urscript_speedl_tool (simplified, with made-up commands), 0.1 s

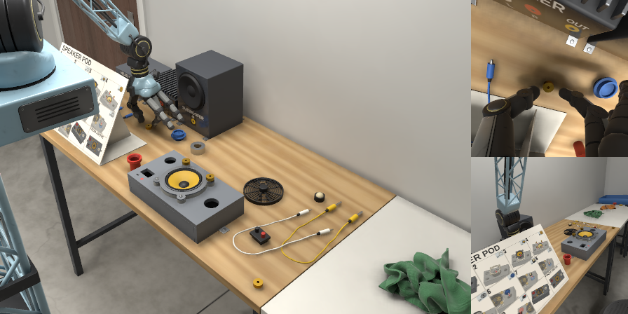R -314 953 1591, 5 100 -4, 88 -7 -48, 36, tips 0 -31 176, 30 124 157, 0 28 178, -30 125 157. Base. Camera 996, 0 58 82, 100 0 0

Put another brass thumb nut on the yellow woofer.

speedl(in_tool([0.011, -0.002, 0.045, 0.00, 0.00, 0.00]), a=5)
rq_move(196)
set_thumb([0.000, 0.000, 0.000])
set_index([0.000, 0.000, 0.000])
set_middle([0.000, 0.000, 0.000])
set_ring([0.000, 0.000, 0.000])
set_base([0.000, 0.000, 0.00])
